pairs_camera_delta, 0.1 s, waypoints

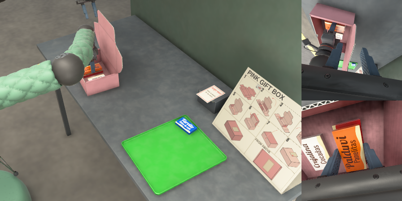R -318 -176 1770, 1 75 66, -46 -59 67, 49. L -317 -453 1766, 24 94 24, 89 -31 34, 40. Base. Camera 1077, -1 -75 -66

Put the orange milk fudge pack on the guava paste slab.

R: position x=+0 y=+2 z=+2 grip=+15 | L: position x=+0 y=+0 z=-1 rotation rx=+0.1 ry=-0.1 rz=+0.1 | base forward=+0 left=+0 turn_left=+0.0
